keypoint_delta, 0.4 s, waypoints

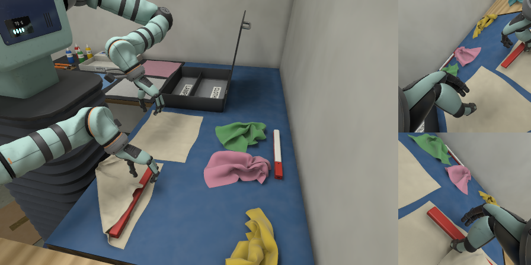R -159 489 473, 0 100 0, 97 0 -23, 42, tips 13 12 104, 18 67 105, 4 67 105. L -165 395 683, -10 99 3, -96 -10 25, 25, tips 13 -20 104, 17 -58 105, 4 -58 105. Base. Camera 527, 0 58 81, 100 0 0

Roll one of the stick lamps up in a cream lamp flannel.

R499518501504500499495500501t500500500i500500500m500500500 L500500500504501499496500501t500500500i500500500m500501500 B500500500
